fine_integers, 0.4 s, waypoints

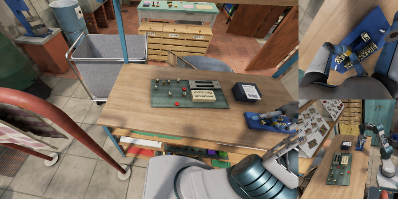R 417 -463 53, 0 0 -100, 100 -1 0, 14, tips 0 -16 157, 126 0 136, 0 17 158, -126 0 136. Base. Camera 14 174 652, 60 9 -79, 15 -99 0
41749,-46303,5268,22256,22136,48,1369,0,-1574,15682,12608,0,13593,0,1694,15848,-12611,0,13591,0,0,0

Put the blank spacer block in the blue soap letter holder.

41754,-46311,5253,22263,22133,39,1385,0,-1575,15782,12614,0,13586,0,1755,15847,-12617,0,13585,-1,0,-3
